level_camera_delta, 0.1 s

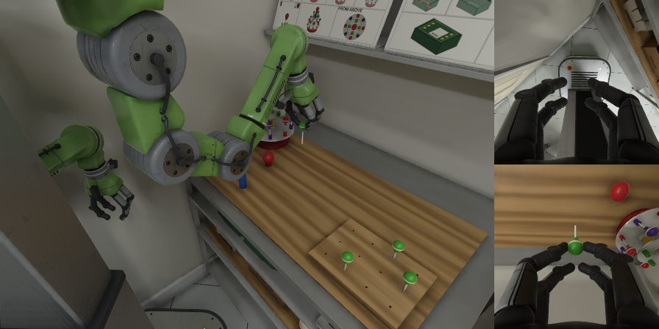R 157 408 751, 26 94 21, -64 0 77, 19, tips 18 -18 147, 18 16 147, -18 10 145, -18 -11 144. L -428 594 582, 0 100 0, 100 0 -5, 29, tips 18 23 147, 18 -22 146, -18 -22 146, -18 23 146. Base. Camera 619, -3 60 80, 100 6 0

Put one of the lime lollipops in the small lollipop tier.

R490490552501491500485t500504499i500493498m500500500r500500500 L500500500500500500501t500501500i500500501m500500501r500500501 B500500500
